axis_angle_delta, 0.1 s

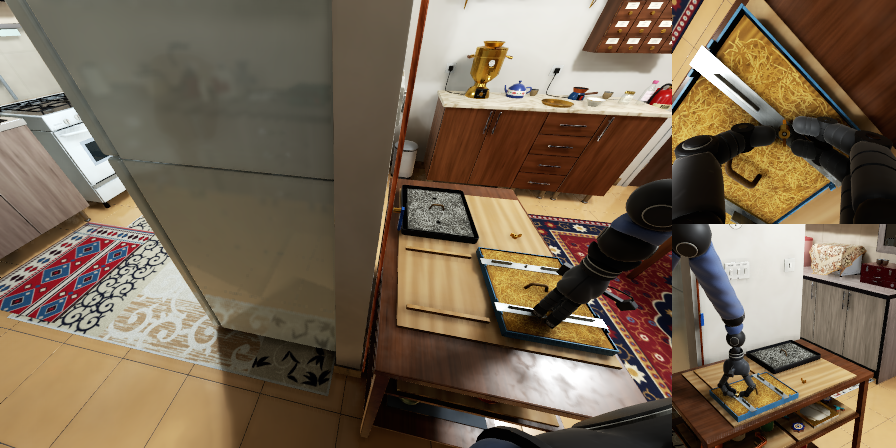R 354 -658 49, 0 1 -100, -27 96 1, 18, tips 0 -21 159, 15 19 160, -15 20 160. Base. Camera 135 -27 655, 75 -16 -64, -22 -98 -1

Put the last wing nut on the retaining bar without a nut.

position: 0.0 0.0 0.7; gripper: 1.8; thumb: 0.0 0.0 0.0; index: 0.0 0.0 0.0; middle: 0.0 0.0 0.0
base: 0.0 0.0 0.0
